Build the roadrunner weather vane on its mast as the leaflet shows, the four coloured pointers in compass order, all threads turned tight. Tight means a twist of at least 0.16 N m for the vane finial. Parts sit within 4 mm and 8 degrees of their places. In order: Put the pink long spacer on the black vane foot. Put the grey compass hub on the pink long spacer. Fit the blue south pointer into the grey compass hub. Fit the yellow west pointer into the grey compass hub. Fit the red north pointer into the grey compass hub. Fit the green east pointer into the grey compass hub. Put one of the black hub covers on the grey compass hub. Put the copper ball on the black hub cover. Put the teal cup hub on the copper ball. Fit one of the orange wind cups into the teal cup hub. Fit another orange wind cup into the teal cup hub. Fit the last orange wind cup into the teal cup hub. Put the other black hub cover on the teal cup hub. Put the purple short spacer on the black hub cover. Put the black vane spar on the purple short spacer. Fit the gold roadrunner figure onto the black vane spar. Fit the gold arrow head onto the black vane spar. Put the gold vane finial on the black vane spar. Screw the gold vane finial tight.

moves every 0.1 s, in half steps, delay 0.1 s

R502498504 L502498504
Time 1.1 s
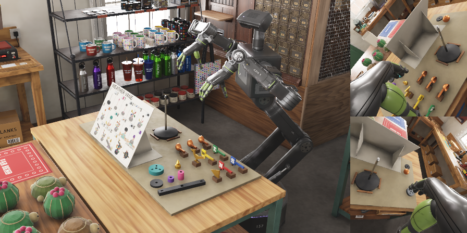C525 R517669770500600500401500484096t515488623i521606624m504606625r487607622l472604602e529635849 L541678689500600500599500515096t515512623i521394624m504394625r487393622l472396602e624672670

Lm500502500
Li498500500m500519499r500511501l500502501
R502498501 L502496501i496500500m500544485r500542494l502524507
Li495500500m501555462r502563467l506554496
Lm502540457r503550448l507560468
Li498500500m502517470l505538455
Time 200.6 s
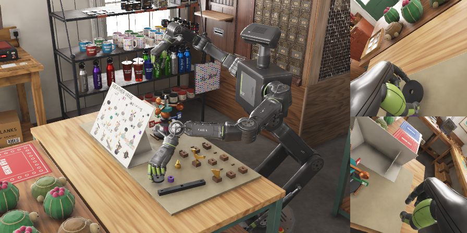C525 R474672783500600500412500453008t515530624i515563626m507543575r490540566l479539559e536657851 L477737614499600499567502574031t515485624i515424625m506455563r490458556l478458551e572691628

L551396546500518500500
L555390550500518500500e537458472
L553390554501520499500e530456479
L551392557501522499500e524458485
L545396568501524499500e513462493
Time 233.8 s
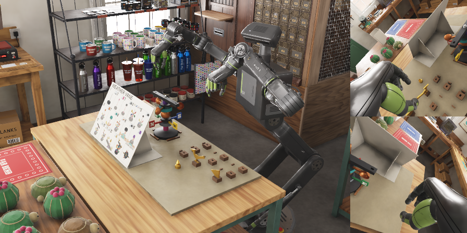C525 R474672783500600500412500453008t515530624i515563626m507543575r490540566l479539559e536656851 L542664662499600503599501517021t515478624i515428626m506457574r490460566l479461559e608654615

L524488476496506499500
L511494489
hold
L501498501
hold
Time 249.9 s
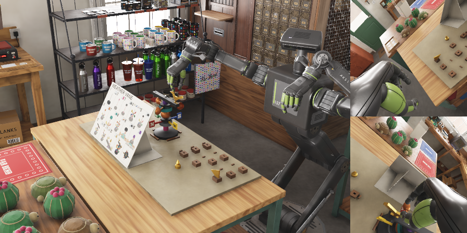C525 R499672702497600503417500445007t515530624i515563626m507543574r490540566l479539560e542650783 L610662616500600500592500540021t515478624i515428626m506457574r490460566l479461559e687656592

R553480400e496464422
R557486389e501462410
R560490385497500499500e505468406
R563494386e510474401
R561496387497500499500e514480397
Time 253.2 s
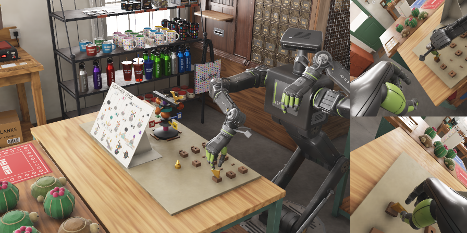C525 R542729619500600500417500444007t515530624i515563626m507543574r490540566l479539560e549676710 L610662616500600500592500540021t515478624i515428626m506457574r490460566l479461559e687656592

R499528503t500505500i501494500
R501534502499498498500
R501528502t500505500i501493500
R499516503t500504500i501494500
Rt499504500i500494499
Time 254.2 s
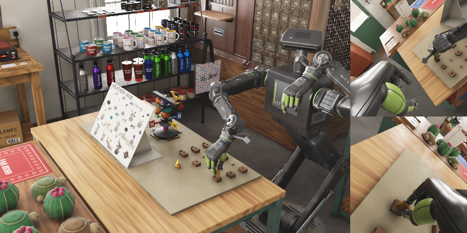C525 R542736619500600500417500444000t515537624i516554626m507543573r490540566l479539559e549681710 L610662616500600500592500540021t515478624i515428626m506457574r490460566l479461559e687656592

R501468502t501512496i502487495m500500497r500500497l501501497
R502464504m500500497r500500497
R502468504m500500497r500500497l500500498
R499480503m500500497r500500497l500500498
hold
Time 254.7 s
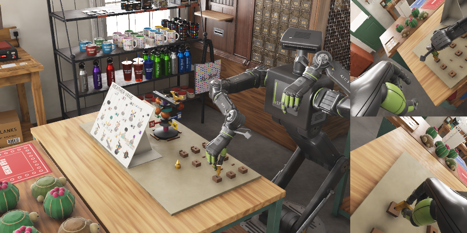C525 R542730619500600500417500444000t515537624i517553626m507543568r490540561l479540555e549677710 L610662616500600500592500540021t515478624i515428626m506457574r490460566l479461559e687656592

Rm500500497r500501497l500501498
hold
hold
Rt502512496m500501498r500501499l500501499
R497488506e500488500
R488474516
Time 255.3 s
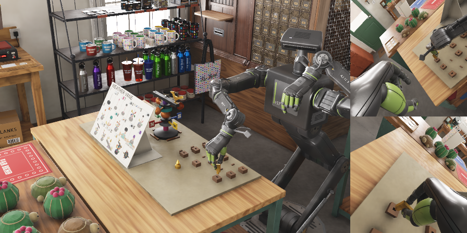C525 R541729618500600500417500444000t515537624i517553626m507544564r490541557l479541552e549677710 L610662616500600500592500540021t515478624i515428626m506457574r490460566l479461559e687656592

R473448526r499501499l500501499
R458424539
R451404548500502500500
R447396552e480448547
R443396554e483448548
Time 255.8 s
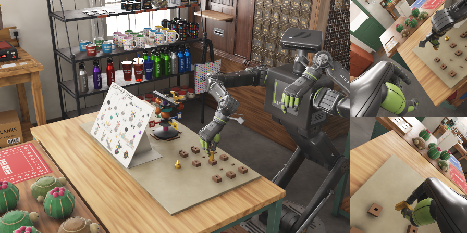C525 R533714626500600500417500444000t515537624i517553626m507545563r490542556l478542551e544669718 L610662616500600500592500540021t515478624i515428626m506457574r490460566l479461559e687656592

R440400561e484454550
R439408568500502500500e485460556
R435416577
R434426587
R433436594
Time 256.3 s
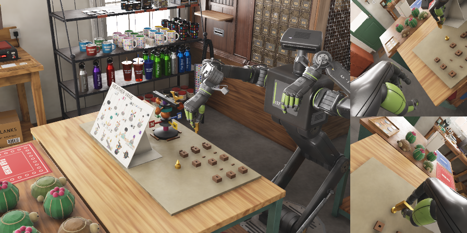C525 R517689643500600500417499445000t515537624i517553626m507545563r490542556l478542551e540657733 L610662616500600500592500540021t515478624i515428626m506457574r490460566l479461559e687656592

R434450600500502500500
R432464606e488494577
R434478609e491500583
R436486613500502500500e493508583
R439496613e498516583
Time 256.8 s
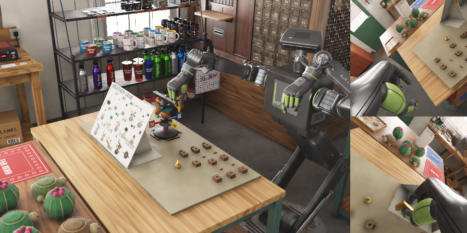C525 R498677669499600499416499446000t515537624i517553626m507545563r490542556l478542551e536655754 L610662616500600500592500540021t515478624i515428626m506457574r490460566l479461559e687656592

R441500617e501518581
R445502617501502502500e506522581
R451502618t503513496r500501500e510516577
R455506621500502500500
R457506622
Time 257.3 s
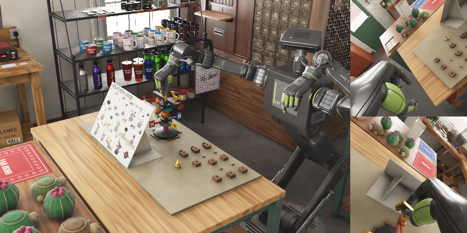C525 R482677700498600499415498447000t515537624i517553626m507545563r490542556l478542551e537660776 L610662616500600500592500540021t515478624i515428626m506457574r490460566l479461559e687656592

R462508621
R464510622
R471510614500502500500
R479508598
R487506576
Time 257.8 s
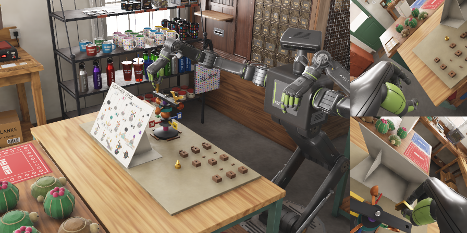C525 R471680733498600499414498448000t515538624i517553626m507545563r490543556l478542551e542665793 L610662617500600500592500540021t515478624i515428626m506457574r490460566l479461559e687656592

R493504550e513502523
R497500527e510498515
hold
R503498501
hold
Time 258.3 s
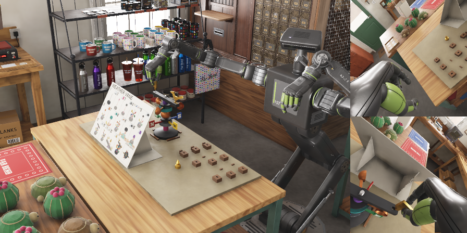C525 R468681745498600499414498449000t515538624i517553626m507545563r490543556l478542551e545666799 L610662616500600500592500540021t515478624i515428626m506457574r490460566l479461559e687656592

hold
R503496501
hold
R504496500
R505496497
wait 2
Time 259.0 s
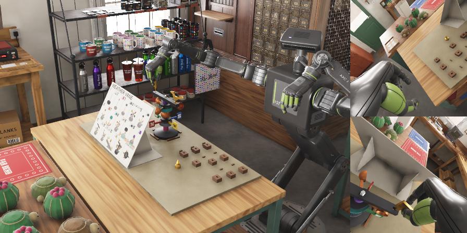C525 R469681745498600499414498449000t515538624i517553626m507545563r490543556l478542551e545666799 L610662616500600500592500540021t515478624i515428626m506457574r490460566l479461559e687656592

hold
R503500501499500503500
R502504499497498504500
R504506498497498504500
R504506498496498502500
R502506499
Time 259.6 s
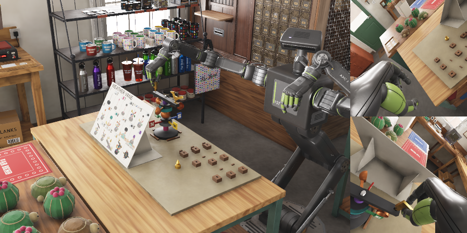C525 R469683745496600498415496448000t515538624i517553626m507545563r490543556l478542551e545667800 L610662616500600500592500540021t515478624i515428626m506457574r490460566l479461559e687656592

R503504501
R503506501
R503504501
hold
R504498500
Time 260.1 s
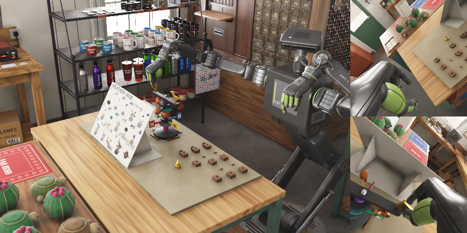C525 R469685745496600497415495448000t515538624i517553626m507545563r490543556l478542551e546668801 L610662616500600500592500540021t515478624i515428626m506457574r490460566l479461559e687656592

hold
hold
R503500501
R502504499
R502506499500498500500
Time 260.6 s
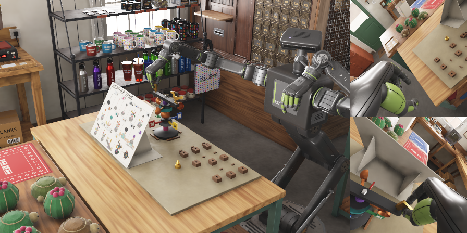C525 R469685745496600497415495448000t515538624i517553626m507545563r490543556l478542551e546668801 L610662616500600500592500540021t515478624i515428626m506457574r490460566l479461559e687656592

R503506501
R503502501
hold
hold
R506498503501506502500
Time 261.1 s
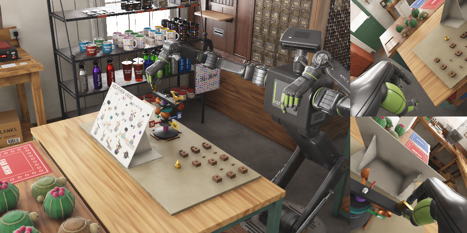C525 R469687744496600497415495447000t515538624i517553626m507545563r490543556l478542551e546669802 L610662616500600500592500540021t515478624i515428626m506457574r490460566l479461559e687656592

R510498506501510502500
R512496505500510500500
R509496504500508500500
R503500501500502500500
R496502497500494500500t502510497i501491497
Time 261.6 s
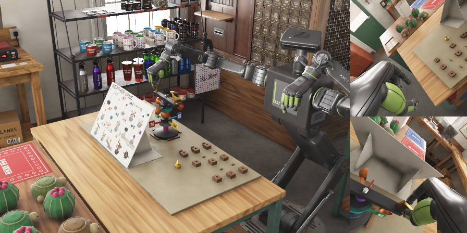C525 R470687745496600497412495453000t515538624i517553626m507545563r490543556l478542551e547669803 L610662616500600500592500540021t515478624i515428626m506457574r490460566l479461559e687656592

Rt501503499i501497499
Rt500499500i500501500
Rt500496500i500503500
Rt500495500i499504500
hold
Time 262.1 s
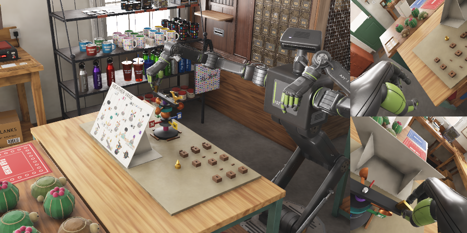C525 R469687745496600497413495450000t515535624i516556626m507545563r490543556l478542551e547669803 L610662616500600500592500540021t515478624i515428626m506457574r490460566l479461559e687656592

Rt500499500i499504500m500499503r500498502l500499501
Rm500499507r500498506l501498505
Rm500500505r500500505l500498503
Rm500500503r500500503l501498505
Rm499500502r500500502l501499504
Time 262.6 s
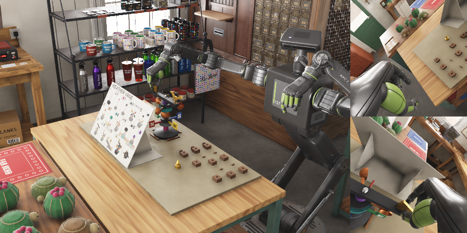C525 R469687745496600497413495450004t515533624i515561626m507544568r490541561l478540554e547669803 L610662616500600500592500540021t515478624i515428626m506457574r490460566l479461559e687656592

Rr500500502
Rm500500502r500500502
Rm500500502r500500502l500500502 E498500
Rm500500502r500500502 E482499
Rm500500502 E454498
Rm500500502r500499501 E419497
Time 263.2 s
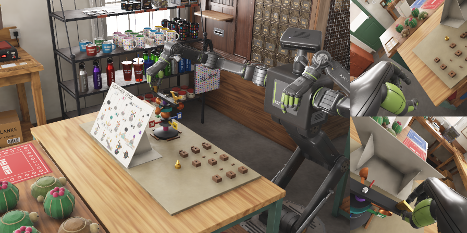C525 R469687745496600497413495450004t515533624i515561626m506543572r490541565l479539559e547669803 L610662616500600500592500540021t515478624i515428626m506457574r490460566l479461559e687656592

Rm500500502r500499501 E391496
E375495
E375495
E392496
E424497
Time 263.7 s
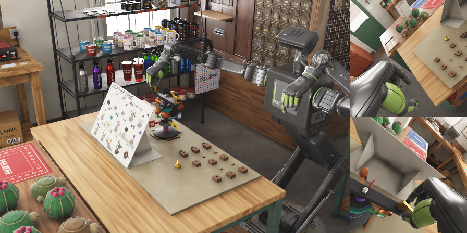C525 R469687745496600497413495450004t515533624i515561626m506543574r490540566l479539560e547669803 L610662616500600500592500540021t515478624i515428626m506457574r490460566l479461559e687656592

hold
hold
hold
hold
hold
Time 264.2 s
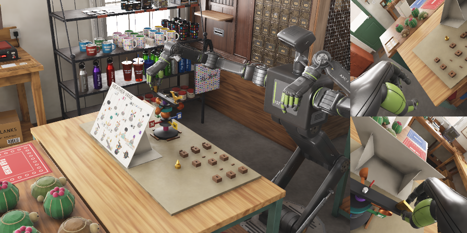C525 R469687745496600497413495450004t515533624i515561626m506543574r490540566l479539560e547669803 L610662616500600500592500540021t515478624i515428626m506457574r490460566l479461559e687656592

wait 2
R504478499t500497500i500503499
R504458499
R506446493
R509442482t500494500i499507500
R518438453502498500500t500487500i499513500
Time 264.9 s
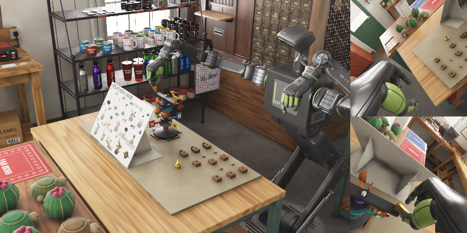C525 R470680744496600497413495450008t515530624i516563625m506544574r490540566l479539560e546667801 L610662617500600500592500540021t515478624i515428626m506457574r490460566l479461559e687656592

R525438424e481462452
R531440400500498498500t500493500
R534442387500498498500
R536450379
R539460378502498500500
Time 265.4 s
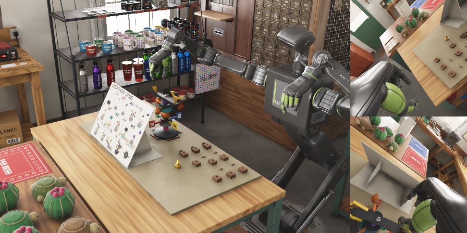C525 R476665723497600498414496449026t515518624i515576625m506543574r490540566l479539560e540658786 L610662616500600500592500540021t515478624i515428626m506457574r490460566l479461559e687656592

R539472376e491464413
R539482376500498498500e495468410
R539500376e497480411
R537520377500496500500e498492415
R534546387e497508427
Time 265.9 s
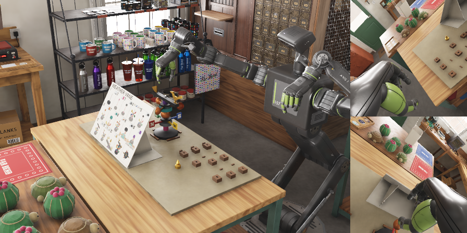C525 R486659689498600499415498447027t515518624i515576625m506543574r490540566l479539560e538650762 L610662616500600500592500540021t515478624i515428626m506457574r490460566l479461559e687656592

R532568397500498500500e497522437
R528588412
R523602425500498500500
R519612441
R516618450
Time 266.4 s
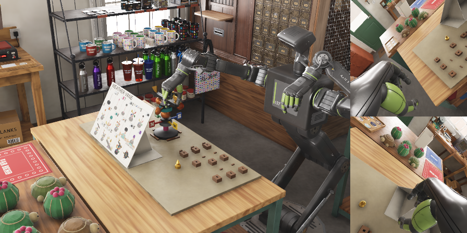C525 R494680662499600500416499445027t515518624i515576625m506543574r490540566l479539560e536656746 L610662616500600500592500540021t515478624i515428626m506457574r490460566l479461559e687656592

R515624456e494554474
R514624460500498500500e498550475
R514620462
R514620462
R511606466
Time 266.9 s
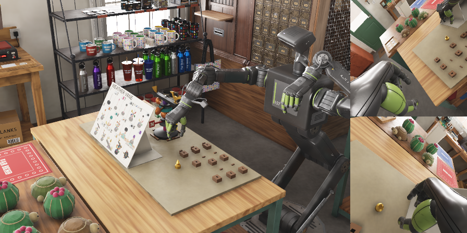C525 R498713649499600501417500445027t515518624i515576625m506543574r490540566l479539560e535671739 L610662616500600500592500540021t515478624i515428626m506457574r490460566l479461559e687656592

R509590473
R506562483
R506538491
R503514497
R502504500
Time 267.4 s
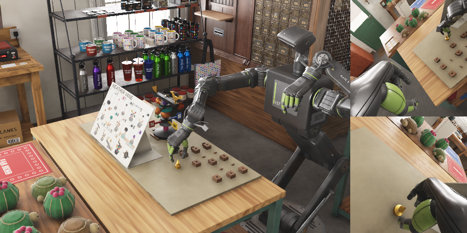C525 R500734642499600500417500445027t515518624i515576625m506543574r490540566l479539560e537682732 L610662616500600500592500540021t515478624i515428626m506457574r490460566l479461559e687656592

hold
hold
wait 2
R499498506
hold
R499498504
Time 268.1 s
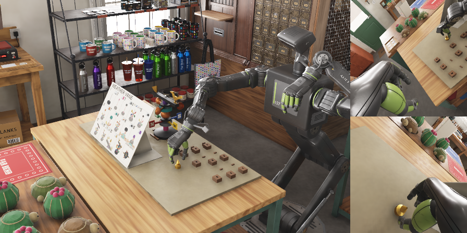C525 R500735642499600500417500445027t515518624i515576625m506543574r490540566l479539560e537683732 L610662616500600500592500540021t515478624i515428626m506457574r490460566l479461559e687656592

hold
hold
R501514502e501500496
R501530502499498498500t500505500i500496500
R501532502
R501526504496500499500t500505500
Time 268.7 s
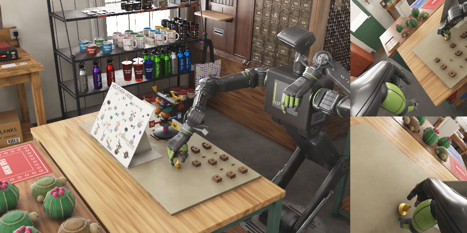C525 R500740642500600500417500444023t515520624i515574625m506543574r490540566l479539560e537684732 L610662616500600500592500540021t515478624i515428626m506457574r490460566l479461559e687656592

R501516504t500504500i500496500
Rt500504500
Ri500496500
Rt500504500i500496500
Rt500504500
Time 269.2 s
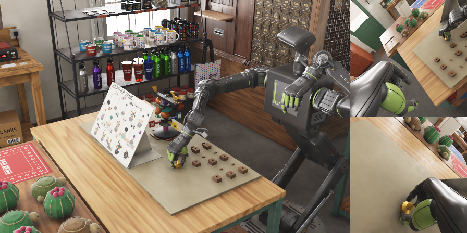C525 R500743642500600498417499444015t515526624i515569625m506543574r490540566l479539560e537686732 L610662616500600500592500540021t515478624i515428626m506457574r490460566l479461559e687656592

Rt500504500i500496500
Rt500501500i500499500
R501496502t500506498i501493498m500500499r500500499l500500499
R501482502t501513496i502487496m500500497r500500497l501500497
R501468502t501517495i502484495
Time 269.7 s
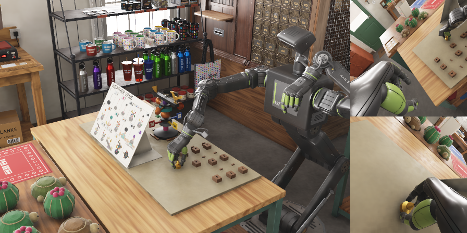C525 R500742642501600499417500444011t515528624i515567625m506543573r490540565l478539559e537686732 L610662616500600500592500540021t515478624i515428626m506457574r490460566l479461559e687656592

R500464502m500500497r500500497l501501497
R499470504m500500497r500500497l501500497
R501480502t502515496m500500497l500500498
R501490502m500500497r500500497l500500498
hold
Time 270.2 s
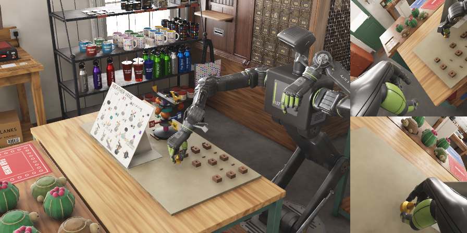C525 R500736642500600498417499444010t515530624i515566625m507544568r490540561l479539555e537683733 L610662616500600500592500540021t515478624i515428626m506457574r490460566l479461559e687656592

Rm500500497r500501497l500501498
R499494504
R500478508m500500497r500501498l500501498
R498456516
R496424526
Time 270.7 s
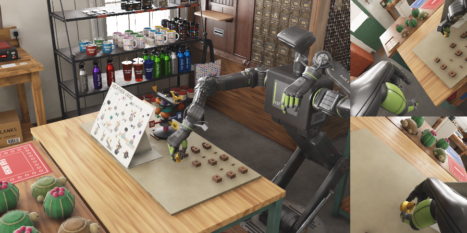C525 R500733643500600498417499444010t515530624i515566625m507544564r490541557l478541552e537682733 L610662616500600500592500540021t515478624i515428626m506457574r490460566l479461559e687656592

R494398533500502500500m500501499r499501499l500501499e492448525
R495380538e494436525
R496376540e497440528
R493376544e500446527
R492376549500502500500e502444525
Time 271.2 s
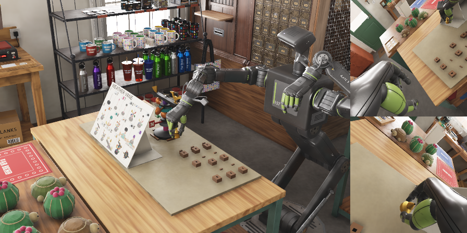C525 R499704652500600498417499445010t515530624i515566625m507545563r490542556l478542551e535669741 L610662616500600500592500540021t515478624i515428626m506457574r490460566l479461559e687656592

R489386559e504448534
R488390573500502500500
R487402587500504500500
R484420599
R480438613502504500500
